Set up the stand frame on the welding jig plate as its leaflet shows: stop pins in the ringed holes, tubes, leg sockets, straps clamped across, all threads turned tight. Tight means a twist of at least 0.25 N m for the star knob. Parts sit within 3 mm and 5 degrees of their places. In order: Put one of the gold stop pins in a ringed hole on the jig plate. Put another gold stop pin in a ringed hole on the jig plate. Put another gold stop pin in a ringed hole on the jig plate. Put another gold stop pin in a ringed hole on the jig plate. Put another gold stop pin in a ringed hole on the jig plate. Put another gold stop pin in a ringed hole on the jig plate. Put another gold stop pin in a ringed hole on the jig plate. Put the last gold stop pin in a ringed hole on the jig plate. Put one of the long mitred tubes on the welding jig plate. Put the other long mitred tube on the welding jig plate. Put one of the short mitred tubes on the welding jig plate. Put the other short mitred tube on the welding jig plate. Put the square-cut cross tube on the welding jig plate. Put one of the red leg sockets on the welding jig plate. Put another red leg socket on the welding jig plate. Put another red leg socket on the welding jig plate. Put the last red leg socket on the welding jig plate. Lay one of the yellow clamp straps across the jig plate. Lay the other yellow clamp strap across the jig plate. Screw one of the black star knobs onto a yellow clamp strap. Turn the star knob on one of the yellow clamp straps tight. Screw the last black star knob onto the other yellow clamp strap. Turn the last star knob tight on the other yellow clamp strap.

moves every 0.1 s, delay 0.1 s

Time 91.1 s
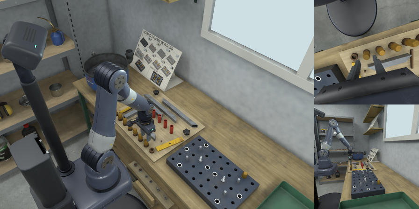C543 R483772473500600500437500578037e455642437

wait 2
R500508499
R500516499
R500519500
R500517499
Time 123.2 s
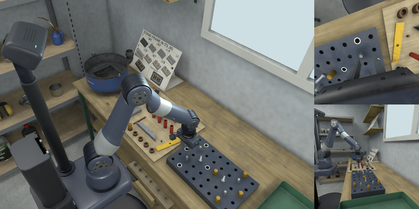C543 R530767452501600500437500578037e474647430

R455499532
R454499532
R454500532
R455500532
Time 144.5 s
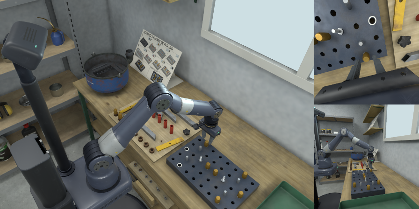C543 R564768468501600501437500578037e497667439

R465493515
R455497519
R452499520
R449499522
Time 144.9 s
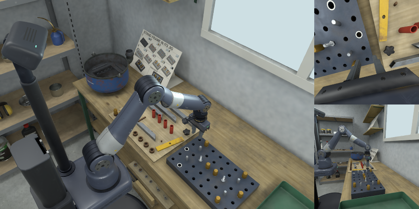C543 R544767478501600501437500578037e487659442

R449499521
R449499521
R450499521500500501500
R450499521
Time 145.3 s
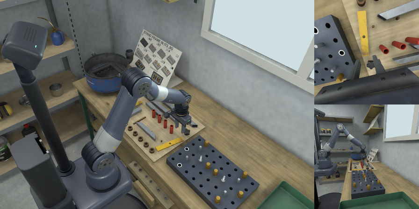C543 R525767486501600500437500578037e475653445

R449499522
R450499522
R451500521
R449500521
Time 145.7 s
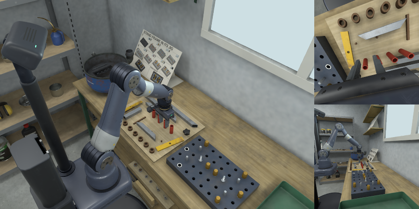C543 R502767496501600500437500578037e464649449

R450499521
R451499521
R451500521
R450500522
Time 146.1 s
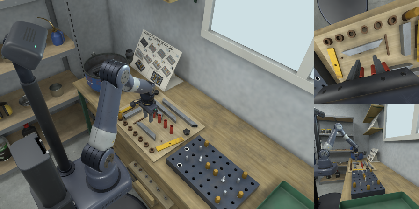C543 R480767506501600500437501578037e454648453

R450499522
R450500522
R450502521
R453504520
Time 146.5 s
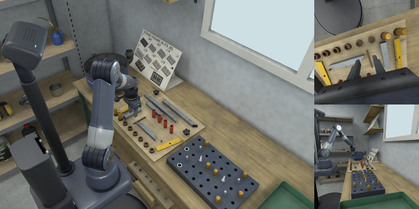C543 R458767516501600500437500578037e445649457

R455506520
R465509515
R478510509
R490507504
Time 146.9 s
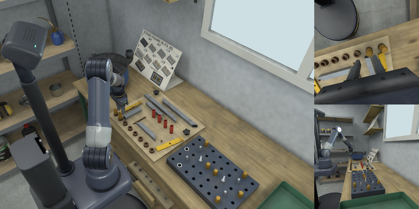C543 R443771523501600500437500578037e438652464

hold
hold
R500499499500500501500
R500499499
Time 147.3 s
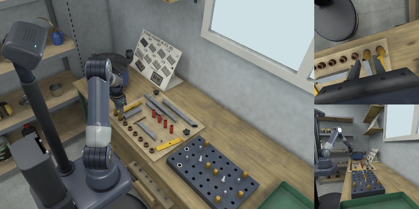C543 R442772523500600500437500578037e438653464

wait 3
R501499499
hold
R501499499
hold
hold
R500508499
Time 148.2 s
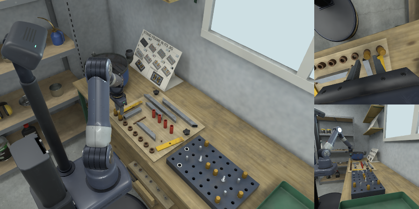C543 R442772523500600500437500578037e438653464

R500516499
R500519499
R500517499
R500514499
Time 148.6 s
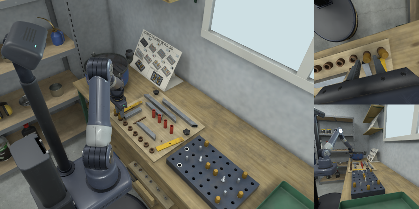C543 R442780523500600500437500578037e439656469

R500510499
R500505499
hold
hold
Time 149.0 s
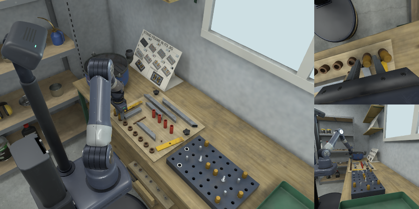C543 R442782523500600500437500578037e439658471

R500499499501500500462
hold
R500499499500500500500
hold
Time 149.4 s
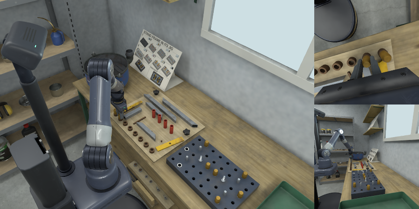C543 R442782523500600501437499578023e439658470

hold
hold
R500487499
R501475498
R506471493
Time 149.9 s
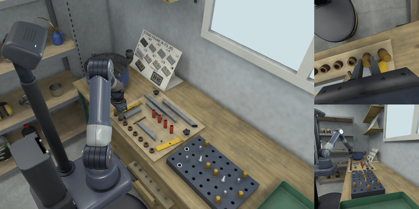C543 R442777523500600501437499578022e439655467

R513473487
R523481476
R532489467
R536495463
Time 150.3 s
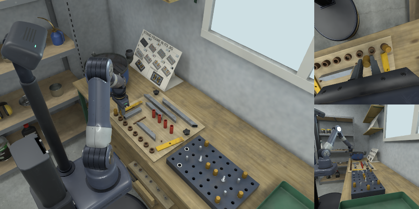C543 R450769515499600501437499578022e442648456

R537498462
R537499461
R536499463
R537499462
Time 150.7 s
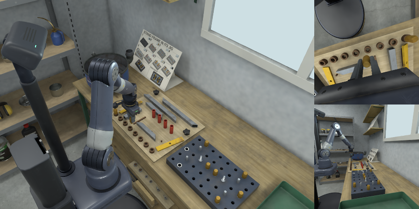C543 R466769499499600501437499578022e449644447

R537499462
R537499462
R537500462
R537500463
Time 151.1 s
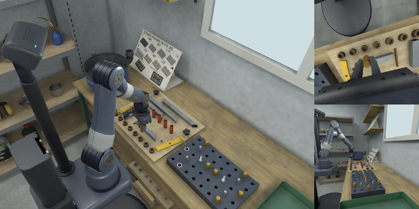C543 R482769482499600501437499578022e454643439

R537500462
R538499461
R537499462
R537499462
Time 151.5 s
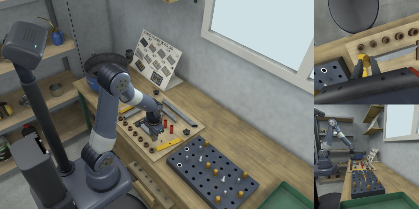C543 R498769466499600501437499578022e461642432

R538500463
R538500462
R538501462
R536502464
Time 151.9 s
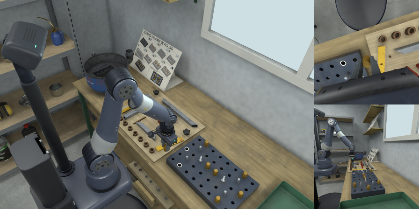C543 R514769449499600501437499578022e468644426

R534503466
R526504474
R517505484
R508503492
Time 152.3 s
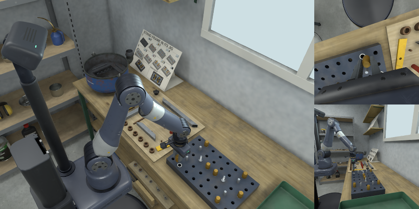C543 R527771436500600501437499578022e476647422

hold
R500499500
hold
hold
hold
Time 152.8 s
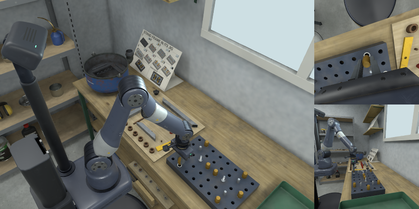C543 R527771435500600501437500578022e476647422

hold
R500500501
hold
R499499500
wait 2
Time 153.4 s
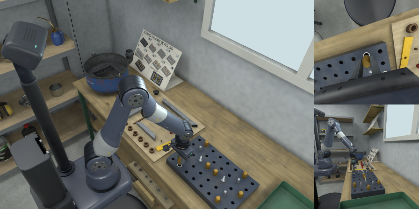C543 R527771436500600501437500578022e476647423

R500505500500500499500
R500510500
R500511500
R500510500
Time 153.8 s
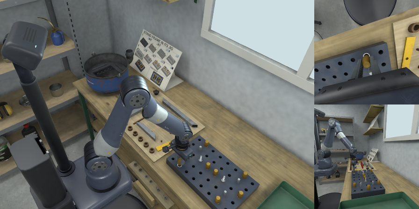C543 R528775436501600500437500578022e479648423

R499509500
R500509500
R500505499
hold
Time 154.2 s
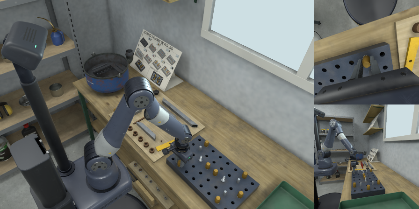C543 R528778436501600500437500578022e481650424

hold
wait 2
R499500500500500500515
hold
R500500500
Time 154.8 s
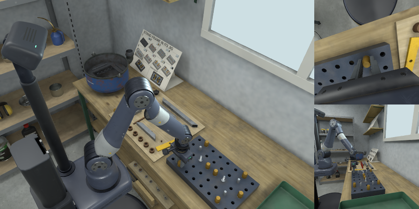C543 R527778436501600500437500578031e481650424

hold
hold
hold
R499487500
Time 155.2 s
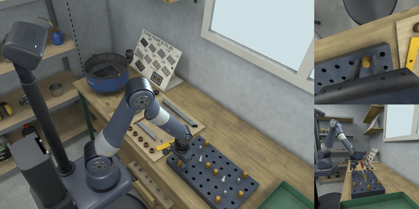C543 R527778436501600500437500578037e482650424

R499475500
R497473502
R494479505
R484487516
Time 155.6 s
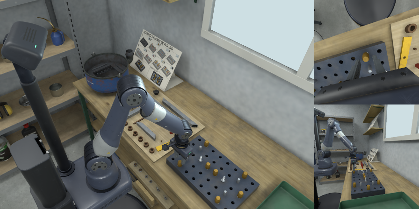C543 R526769437501600500437500578037e473645422

R474494527
R467498534
R463499537
R461499539
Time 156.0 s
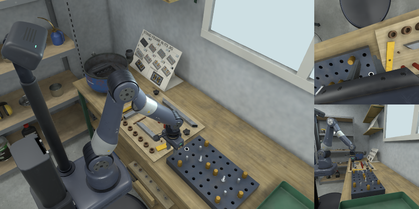C543 R513767451501600500437501578037e465643427

R462499539
R461500540
R462500539
R462500539
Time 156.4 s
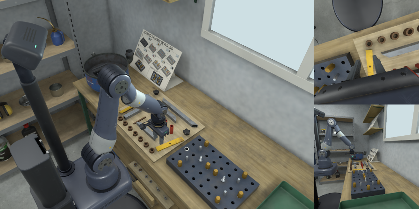C543 R496767468501600500437501578037e458642433

R461500540
R462500540
R463500538
R462500539
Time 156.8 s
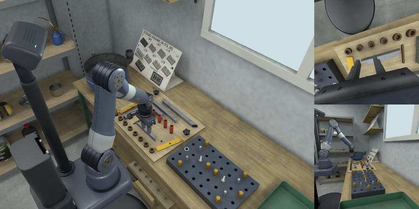C543 R479767486501600500437501578037e452642440

R462500539
R463500539
R462500539
R462500539
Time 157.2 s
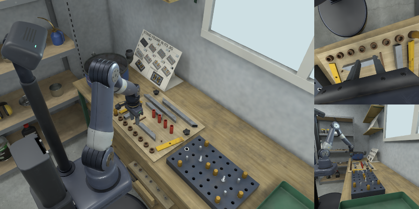C543 R463767503501600500437501578037e446645450

R462500539
R462501540
R463502539
R464504538501500501500
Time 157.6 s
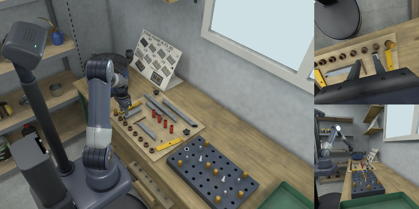C543 R446767520501600500437501578037e440650460

R465506536
R473509527
R483510516
R492507508
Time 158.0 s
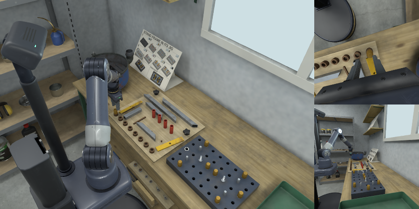C543 R434772533500600500437500578037e434657469

hold
hold
hold
hold
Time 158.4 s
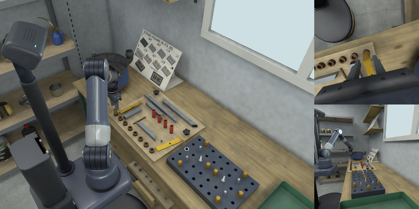C543 R434772533500600501437500578037e434657470

hold
R501499498
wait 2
R501499499
hold
R500501499
R500507499
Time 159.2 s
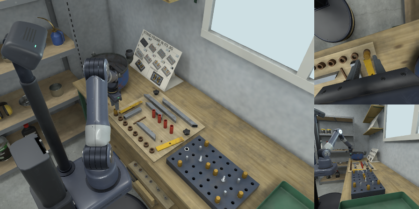C543 R434772533500600501437500578037e434657470

R500514499
R500518499
R500518499
R500514499
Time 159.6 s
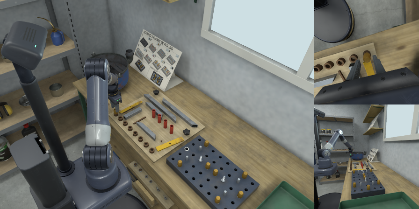C543 R434778533500600500437500578037e434660474

R500510500
R500505499
hold
hold
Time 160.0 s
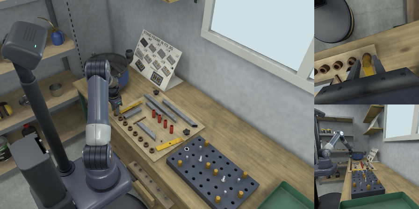C543 R434782533500600500437500578037e434662475

hold
R500499500500500501462
hold
R501499499500500500500
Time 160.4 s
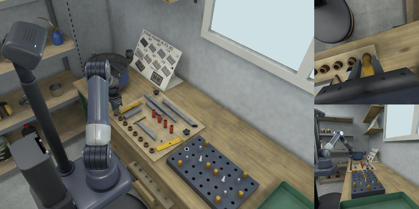C543 R434782533499600500437499578023e434662475

hold
hold
hold
R500487499
R501474498
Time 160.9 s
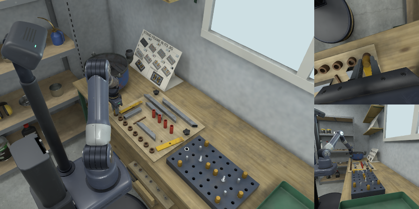C543 R434781533500600500437499578022e434661474

R508469493
R517474488
R530482480
R539491472
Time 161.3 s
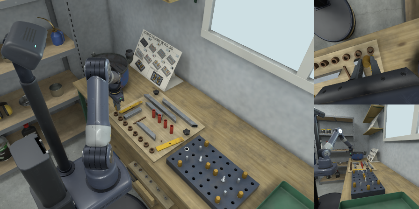C543 R441770528499600501437499578022e438654466

R544495470
R545498469
R545499468
R544499469
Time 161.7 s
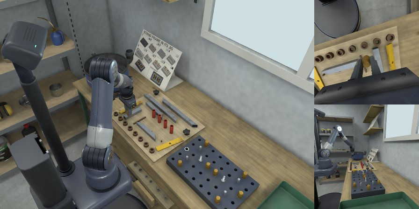C543 R461769515499600501437499578022e447649458

R545499469
R545499469
R545499469
R545499469
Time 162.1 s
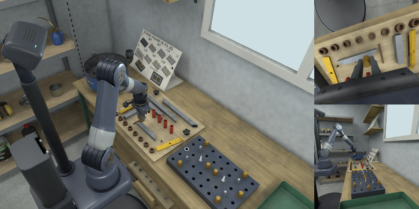C543 R480769501499600501437499578022e455647451

R545500469
R545499469
R545499468
R546499468
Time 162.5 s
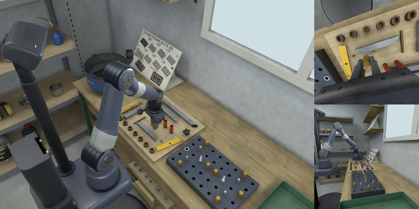C543 R500769488499600501437499578022e463647445

R545500470
R544500470
R545500470
R545500469
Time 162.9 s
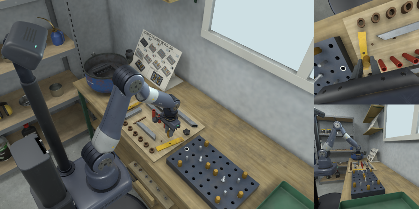C543 R520769474499600501437499578022e473649440

R544502470
R541503472
R531504479
R519504487
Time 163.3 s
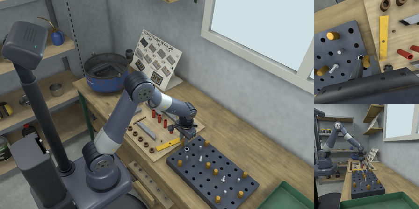C543 R537770463499600501437499578022e482653435

R509503494
R503501497
R500499499500500499500
hold
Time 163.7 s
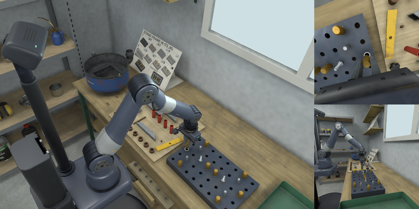C543 R539771461500600500437500577022e484654435

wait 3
R499499500
hold
R499499500
R499499500
hold
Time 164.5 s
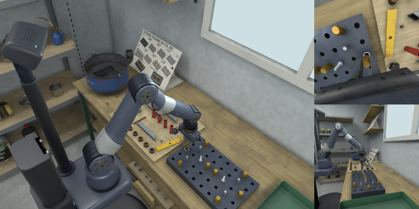C543 R539771461500600500437500578022e484654435

hold
R499504499
R499510499
R500511500
R500510500
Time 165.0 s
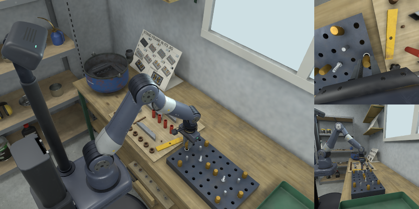C543 R539774461500600500437500578022e486656436

R499509500
R500508500
R500505499
R500501499
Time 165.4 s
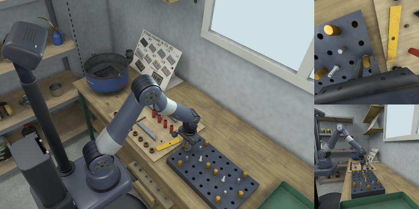C543 R539778461500600500437500578022e487657437

hold
hold
R500501499500500500515
hold
hold
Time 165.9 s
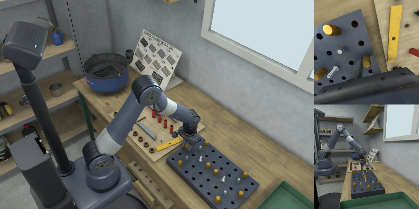C543 R539779461500600500437500578037e488657437

hold
hold
R499499500
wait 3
R500487499
